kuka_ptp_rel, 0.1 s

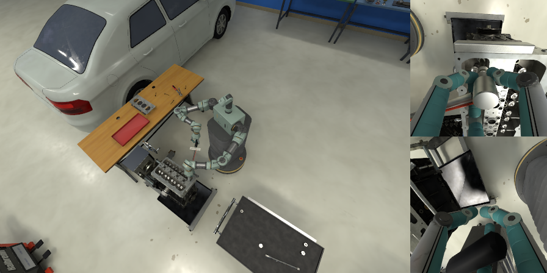R joints 83 33 -89 138 105 -116 -3, 389 -104 887, 29 3 -96, -79 57 -22, 21, tips 0 -10 147, 9 6 147, -14 32 148. L joints 95 24 -89 64 119 -108 -56, 654 201 961, 16 6 -99, 64 76 15, 10, tips 0 23 145, 7 -4 143, 2 -8 141. Torso joints 321. Base. Camera 714 735 2515, -24 -44 -87, -79 60 -9

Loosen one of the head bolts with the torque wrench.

R: PTP_REL {A1 -0.47, A2 0.85, A3 0.72, A4 -0.88, A5 -0.19, A6 0.44, A7 -2.59}
R: GRIP(4.9)
R: SET_middle({middle_x 2.2, middle_y -3.0, middle_z -1.8})
L: PTP_REL {A1 0.04, A2 -0.35, A3 -0.17, A4 -0.39, A5 -0.05, A6 0.02, A7 0.69}
L: GRIP(26.5)
L: SET_index({index_x 0.8, index_y -0.3, index_z 2.6})
L: SET_middle({middle_x -2.8, middle_y 1.7, middle_z 3.6})
